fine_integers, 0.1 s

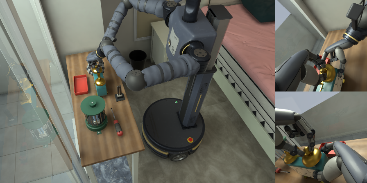R 567 -68 88, -9 88 -46, 99 10 0, 52, tips 15 13 124, 24 80 125, 6 80 125, -10 43 56, -22 42 51. L 564 -54 155, 0 0 -100, -81 59 0, 14, tips 15 -32 125, 24 -61 125, 7 -61 125, -10 -42 56, -22 -42 51. Base. Camera 517 990 1124, -13 -63 -77, -98 18 1
56666,-6826,8821,-14596,-16192,-8821,5211,1536,1333,12422,2413,8045,12541,642,8041,12508,-991,4284,5616,-2190,4180,5083,56414,-5408,15457,14178,-27982,29,1387,1547,-3205,12457,2401,-6070,12510,676,-6115,12538,-1000,-4164,5616,-2165,-4151,5124,0,0,0

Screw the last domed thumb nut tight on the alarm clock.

56656,-6816,8736,-14590,-16196,-8814,3759,1615,4310,11741,2312,6621,12369,555,6476,12125,-1002,4307,5611,-2155,4182,5074,56434,-5418,15440,19901,-24254,41,1988,1648,-2887,12458,2436,-6337,12512,675,-6419,12549,-1014,-4157,5589,-2121,-4149,5131,21,-4,1
